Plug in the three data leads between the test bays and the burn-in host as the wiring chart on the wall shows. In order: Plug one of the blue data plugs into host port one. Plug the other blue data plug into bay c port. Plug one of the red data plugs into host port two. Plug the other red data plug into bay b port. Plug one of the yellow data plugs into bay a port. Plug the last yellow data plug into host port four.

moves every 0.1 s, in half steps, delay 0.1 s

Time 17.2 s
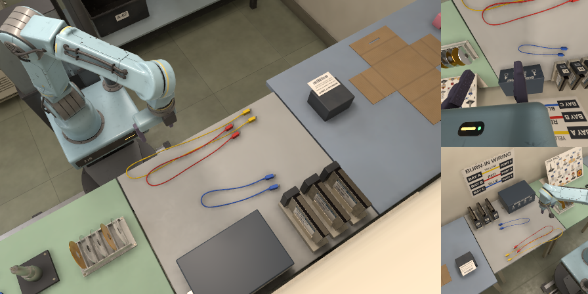C563 R457704370501600500584499554072e382647400

hold
B500505500
B500517500
B501533500
B501545500
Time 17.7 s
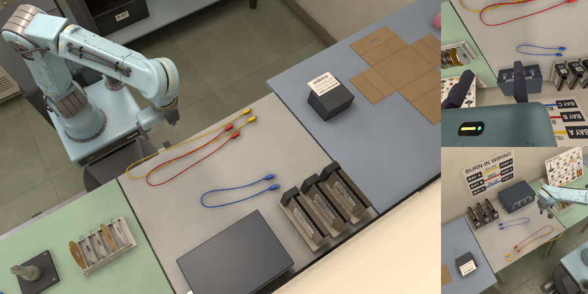C563 R461704373501600500584499554072e384647402

B500550501
B501546501
B501537500
B500522500
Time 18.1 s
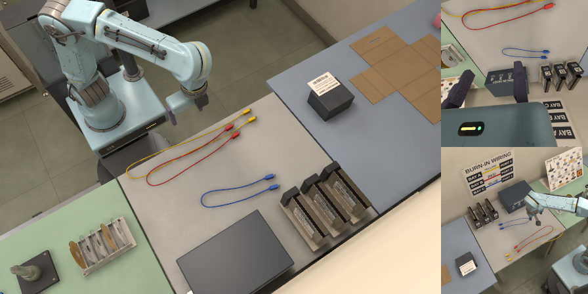C563 R479705384501600500584499554072e402647412

hold
hold
hold
hold
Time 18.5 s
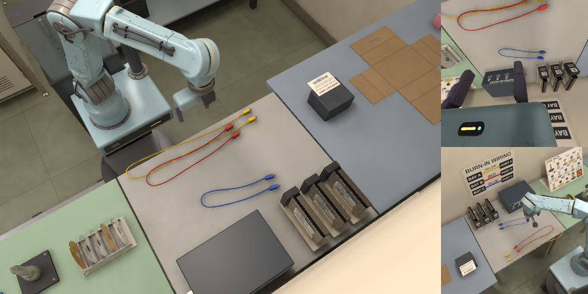C563 R482704385501600500584499554072e406647415

hold
hold
R500500500500456500460
R500500500500414500460
R500500500500400500460
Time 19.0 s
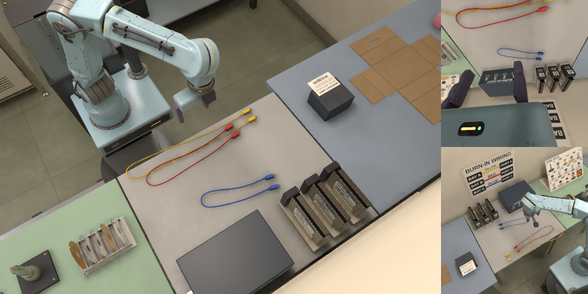C563 R482704386501600500576499565072e406647415

R500500500500398500461
R500500500500396500500
R500500500499398498500
R500500500499398498500
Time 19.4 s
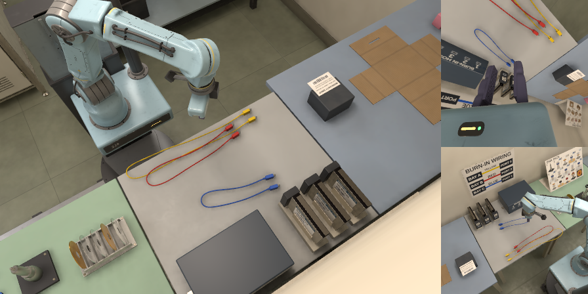C563 R482705385501600500509500600024e406647413

R500500500500398500500
R502500499495420496500
R505502497489450486500
R504502495484468482500
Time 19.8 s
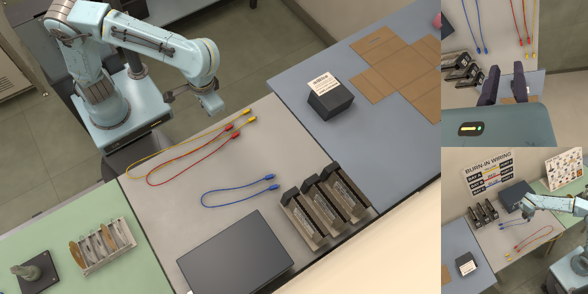C563 R482705385502600499441502581024e404647412

R507506493482474483500
R509508492479476485500
R511508491477476486500
R510510489477474486500
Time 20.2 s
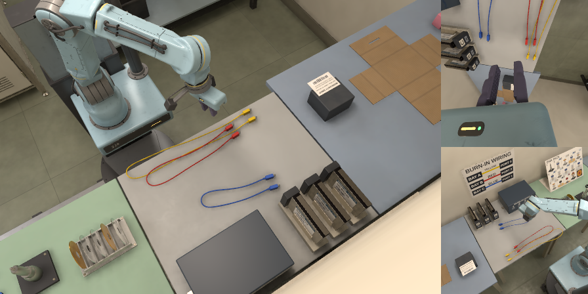C563 R484706384516598487426520564024e400645417

R513514487478474488500
R515516486476474489500
R516518485477474491500
R518520484476472492500
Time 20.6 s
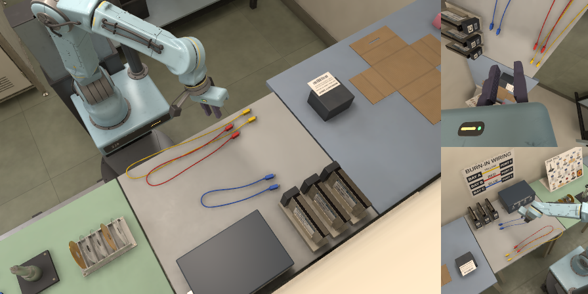C563 R487709381528593475418537544024e397644420

R519524481476472492500
R521528482477472493500
R522530479478472495500
R525532477478472495500
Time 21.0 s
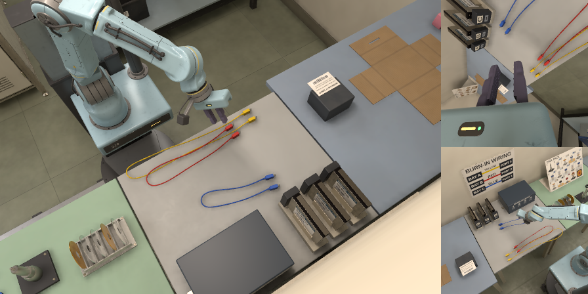C563 R491714377540585466414547518024e398644419

R525534477478470495500
R527538476478470495500
R529540475479472497500
R533542474479470497500
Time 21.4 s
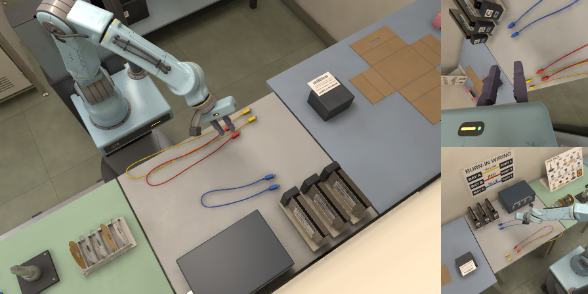C563 R497721372550578462414551491024e401646414

R534544471479470497500
R525538477483474499500
R517524486490484499500
R511514491494490499500
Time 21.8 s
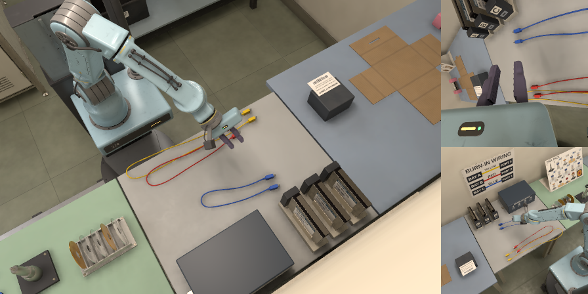C563 R503731366559571463420549465024e409650409

R509512492494490499500
R508514490494492499500
R509516492496492500500
R510516494496492500500e533506526
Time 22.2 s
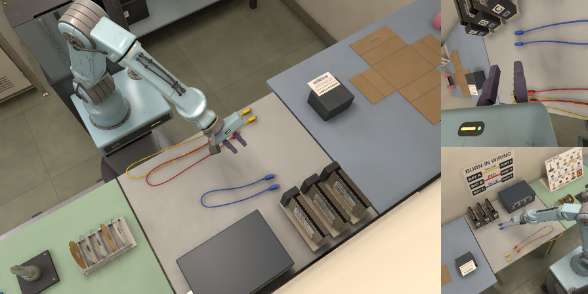C563 R505734364563569464423547457024e414651410

R511518488493488500500e546510539
R520522487489482498500e555516534
R524528478489480498500e556522514
R524534475487478499500e553528497
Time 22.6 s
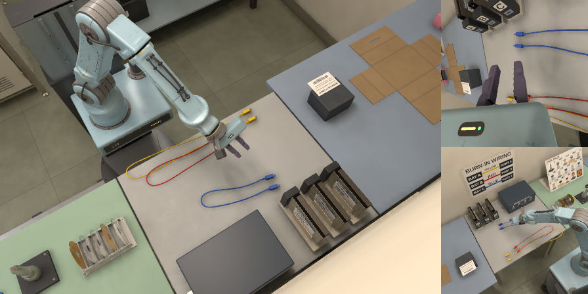C563 R509738362566567467428545447024e423653416

R529542475485472498500
R534546471483468496500
R532548472483468496500
R529544475483468496500
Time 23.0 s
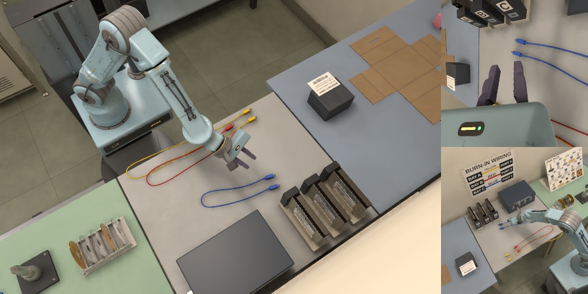C563 R515747356573563474441539429024e435661413

R528540477485466495500
R527540478486466497500
R526538481485468495500
R523534483485468495500
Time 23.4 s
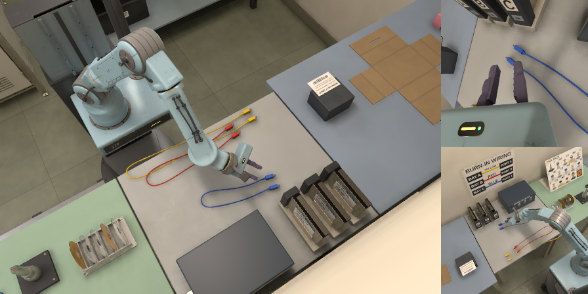C563 R521756351580559486462531413024e444670404

R519530485485466495500
R517526489485466495500
R515524490485466495500
R513520491485466495500
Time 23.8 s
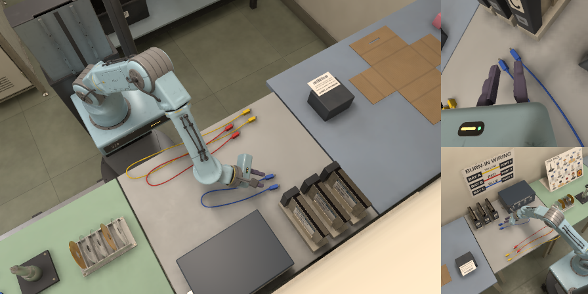C563 R526763348584555500487520403024e449679396

R512518492485468495500
R510516494485468495500
R507512496485466495500
R505508497486470497500
